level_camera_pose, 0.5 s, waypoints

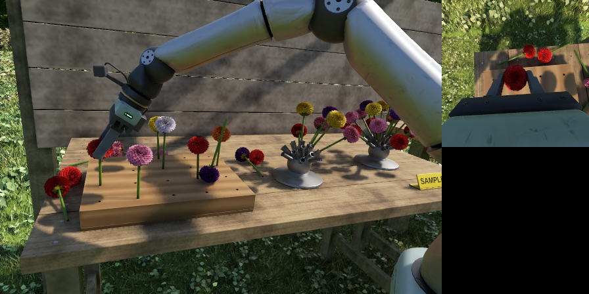R -250 219 610, -53 84 -16, -33 -3 94, 48. Base. Camera 349, 2 30 95, 100 -8 0
R438555402447584484467497594048 B500500500

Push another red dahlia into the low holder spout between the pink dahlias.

R438552402448584484467497594042
